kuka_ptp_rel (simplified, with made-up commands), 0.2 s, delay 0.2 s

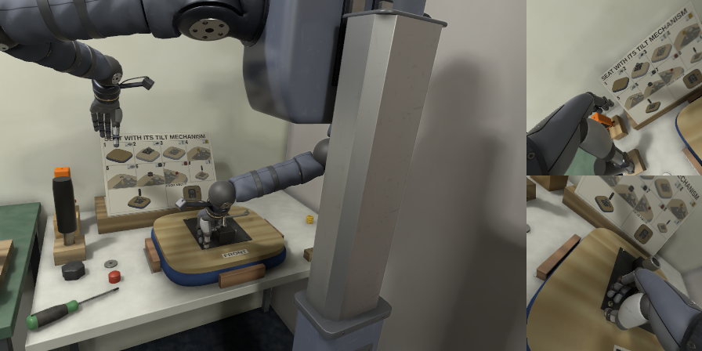R joints 20 -5 -86 66 -18 -74 96, 348 115 78, 0 0 -100, 100 -9 0, 18, tips 15 31 125, 24 65 126, 6 63 126, -10 41 64, -21 39 59. L joints 65 68 -84 106 47 -50 53, 549 333 356, 0 0 -100, -100 0 0, 96, tips 15 12 123, 21 -106 124, 4 -106 125, -13 -107 122, -28 -104 102. Torso joints 925. Base. Camera -478 409 589, 82 -47 -31, -47 -88 8

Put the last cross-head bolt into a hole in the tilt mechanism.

R: PTP_REL {A1 0.94, A2 1.33, A3 0.22, A4 6.05, A5 1.36, A6 -4.45, A7 -1.93}
R: GRIP(17.5)
R: SET_index({index_x 0.0, index_y -1.5, index_z 0.0})
R: SET_middle({middle_x 1.0, middle_y -0.2, middle_z -0.1})
L: PTP_REL {A1 -0.01, A2 -0.04, A3 -0.01, A4 -0.07, A5 0.00, A6 0.03, A7 -0.02}
